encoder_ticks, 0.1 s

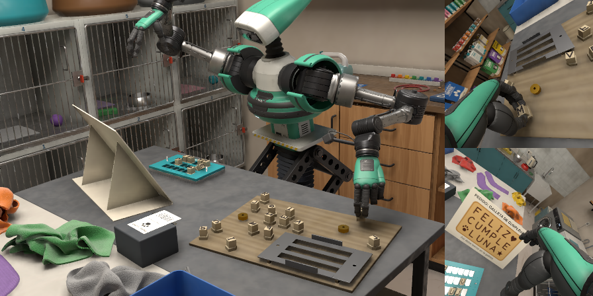R joints 127 38 -68 94 -96 107 -127, 479 -131 425, 0 0 -100, 100 0 0, 96, tips 15 -12 123, 21 106 124, 4 106 125, -13 107 122, -28 104 102. L joints 118 132 -106 117 57 -63 34, 289 624 51, 0 1 -100, -72 -69 -1, 15, tips 15 -32 124, 24 -62 125, 6 -62 125, -10 -40 61, -21 -39 55. Torso joints 224. Base. Camera 1272 1498 667, -52 -80 -32, -83 56 -6
3494,2485,1276,3117,960,3268,608,96,15,-12,123,21,106,124,4,106,125,-13,107,122,-28,104,102,3393,3551,841,3385,2699,1330,2437,15,15,-32,124,24,-62,125,6,-62,125,-10,-40,61,-21,-39,55,224,0,0,2048

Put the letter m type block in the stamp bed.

3493,2485,1275,3117,960,3267,608,96,15,-12,123,21,106,124,4,106,125,-13,107,122,-28,104,102,3403,3508,880,3422,2715,1257,2473,0,17,-46,119,23,-55,123,6,-55,122,-10,-40,60,-20,-39,54,224,0,0,2048
